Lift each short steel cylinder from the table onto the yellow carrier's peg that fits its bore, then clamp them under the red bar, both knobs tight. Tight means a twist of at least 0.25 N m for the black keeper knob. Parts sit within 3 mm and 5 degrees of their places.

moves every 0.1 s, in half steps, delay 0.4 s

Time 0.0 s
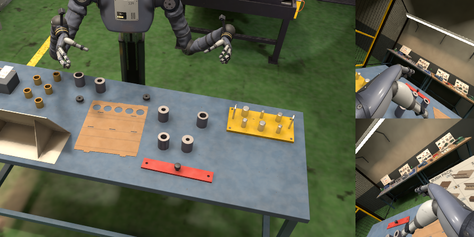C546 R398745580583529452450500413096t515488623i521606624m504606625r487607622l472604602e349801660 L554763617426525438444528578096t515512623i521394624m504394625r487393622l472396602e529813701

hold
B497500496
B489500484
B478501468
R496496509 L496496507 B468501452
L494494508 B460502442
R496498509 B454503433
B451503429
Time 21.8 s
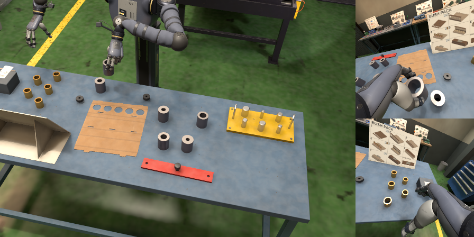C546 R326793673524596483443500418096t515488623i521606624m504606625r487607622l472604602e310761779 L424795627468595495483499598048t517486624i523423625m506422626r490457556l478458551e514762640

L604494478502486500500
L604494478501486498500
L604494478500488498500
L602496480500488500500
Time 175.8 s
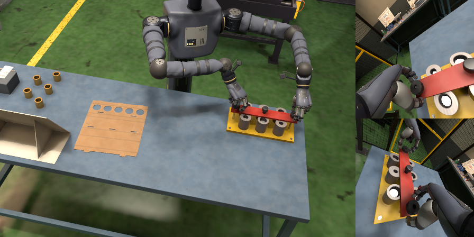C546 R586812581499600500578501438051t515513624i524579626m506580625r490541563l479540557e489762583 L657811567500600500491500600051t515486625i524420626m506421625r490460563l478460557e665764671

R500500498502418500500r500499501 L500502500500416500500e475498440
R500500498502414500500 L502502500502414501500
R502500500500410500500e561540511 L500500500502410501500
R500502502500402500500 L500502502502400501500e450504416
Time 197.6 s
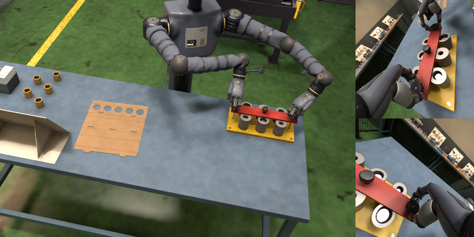C546 R586812581500600500479500402031t510523624i524568625m506569625r490543556l478541551e512760589 L657811567500600500585500553030t521476624i523431626m504431625r490457556l478458551e657768652

hold
hold
Rt515536487i497482495m499483494 Lt493465487i499518495m500516494
Rt506514497i499493498m500493498 Lt495487497i500507498m500506498
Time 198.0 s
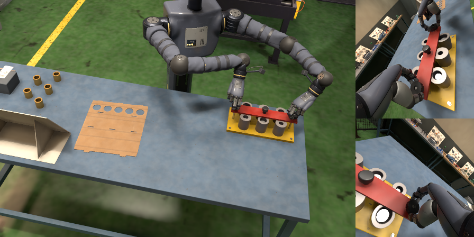C546 R586812581500600500478500403031t510523624i524568625m506569625r490543556l478541551e512760590 L657811567500600499585500552031t521476624i523431626m506431625r490457556l478458551e656768651

Rt499499500i500501500m500501500 Lt500501500i500499500m500499500
Rt500498500i500502500m500502500 Lt500502500i499498500m501498500
R498500500t501498500i499503500m500503500 L499500502t500503500i499497500m501497500
R498496500500500500500t501497500i500504500m500504500 L500496502500500500500t499503500i500496500m500497500
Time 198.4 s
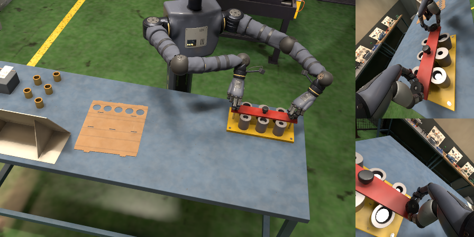C546 R586812581500600500478500402031t512522624i524569625m506569625r490543556l478541551e512760590 L657811567500600499585500552031t521477624i523431626m506431626r490457556l478458551e656768651

R500480500500492500500t502490500i500511500m500511500r500499502l501498502e493480498 L500480500500492500500t497510500i500490500m500490500r500501502l500500502
R500462502500484500500t503486500i500514500m500514500r500498506l500498505 L500462500500484500500t496513500i500487500m500485499r500502506l501502505
R497448503500476500500t503490500i500511500m500510500r500498504 L497448503500476500500t496510500i500490500m501489500r500502504l500502503
R493444506500470500500t502496500m500505500r500497504 L495442505500470500500t497505500r500502506l501502505
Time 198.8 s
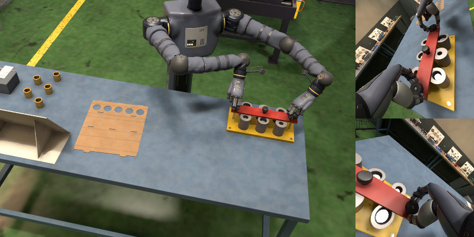C546 R586811581500600500477500403037t511519624i524571625m506571625r490543556l478541551e513760590 L656811567500600499586500551036t521479624i523429626m506428626r490457556l478458551e656768651

R490444509500466498500t501501500i500501500r500499505l501500502 L494442510500466500500t498501500r500501505l500500503
R486448512500466500500l501500502 L491446515500466500500m500501500
R483452513500466500500 L488452519500466500500l500500502e522478548
R480454518500466500500r500500502l500500502 L487454524500466500500t499500500r500500502
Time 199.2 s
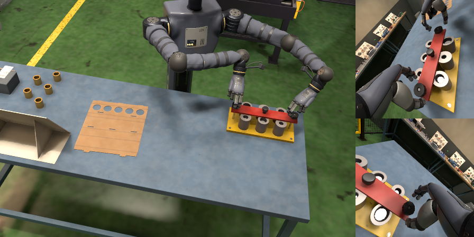C546 R586804581499600500487500401062t514507624i524584626m506584625r490541560l478539555e510755589 L656804567500600500580500560061t518491625i523416626m506415625r490459560l478460555e658766654

R474454521500466500500r500500501e452474491 L485454529500466500500r500500501
R472454521500468500500l500500502e453474493 L483454531500468500500
R472462520502474500500 L485460529500474500500l501501501
R477468516502482500500 L487470524500480502500
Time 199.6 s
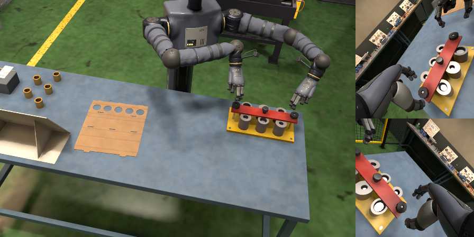C546 R583793583500600499513499401062t515508624i524585626m506585625r490540565l479539557e502749586 L655793570500600500562500578063t516492625i523415626m506414626r490460565l478460558e663762663

R488482509500490502500 L493482512
hold
L500500500500500500500
hold
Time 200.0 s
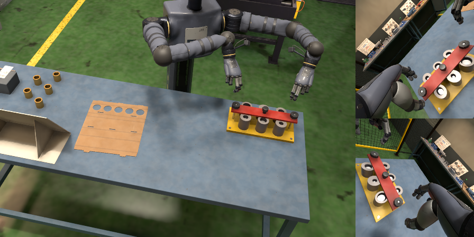C546 R577784588500600499535499406062t515508624i524585626m506585625r490540566l478539559e492744585 L652783576501600500542500591063t515492625i523415626m506415626r490460566l478461559e666758673

hold
hold
L500500500
hold
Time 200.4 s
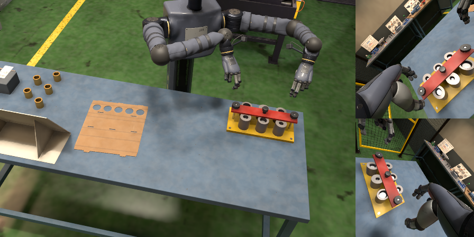C546 R576781589499600499540500408062t515508624i524585626m506585625r490540566l478539560e490743585 L651781578500600500538500592063t515492625i523415626m506415626r490460566l479461560e666757675

hold
hold
hold
hold
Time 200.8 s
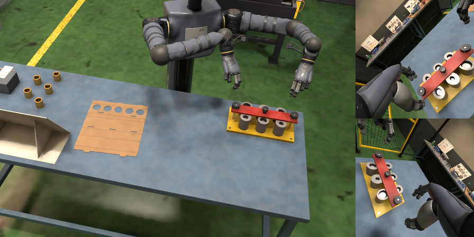C546 R576781589499600499539500408062t515508624i524585626m506585625r490540566l478539560e490743585 L651781578500600500538500592063t515492625i523415626m506415626r490460566l479461560e666757675

hold
hold
hold
hold
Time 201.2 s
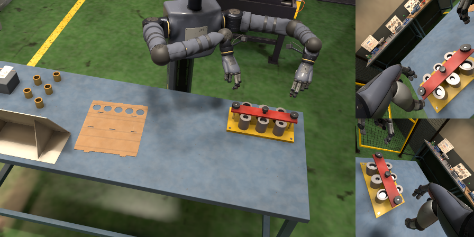C546 R576781589499600499539500408062t515508624i524585626m506585625r490540566l478539560e490743585 L651781578500600500538500592063t515492625i523415626m506415626r490460566l479461560e666757675

hold
hold
hold
hold
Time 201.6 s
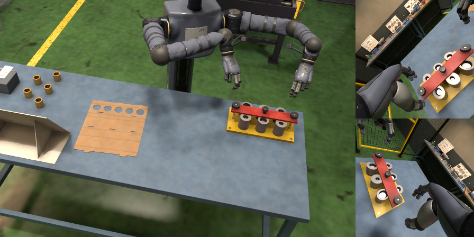C546 R576782589499600500539500408062t515508624i524585626m506585625r490540566l478539560e490743585 L651781578500600500538500592063t515492625i523415626m506415626r490460566l479461560e666757675

done
